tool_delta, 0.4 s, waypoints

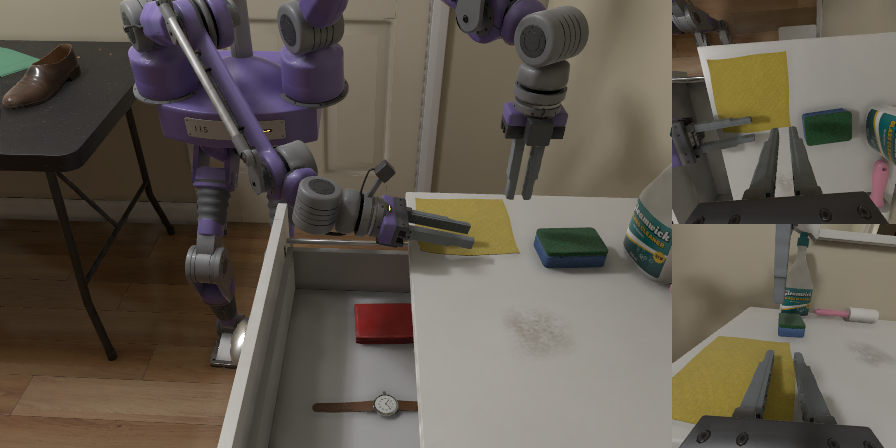R 200 569 761, 97 22 -2, -3 0 -100, 28. L 278 495 774, 0 100 0, 100 0 -3, 14. Camera 797, 0 58 81, 100 1 0

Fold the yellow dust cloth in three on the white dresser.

R483500504500500500500 L500500500
